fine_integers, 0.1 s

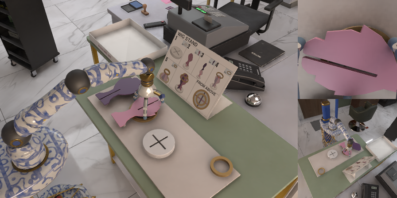R 647 -79 41, -2 0 -100, -97 24 2, 142, tips 0 -83 146, 70 41 146, -70 40 146. Base. Camera 109 -873 1045, 40 58 -71, 81 -58 -2
64705,-7914,4112,19288,-24557,-143,14210,0,-8301,14594,7038,4065,14621,-6972,4032,14648,0,0,0

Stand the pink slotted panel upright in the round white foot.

64715,-7916,4131,19288,-24565,-145,14095,0,-8204,14713,6753,3915,14736,-6780,3878,14754,-3,10,0
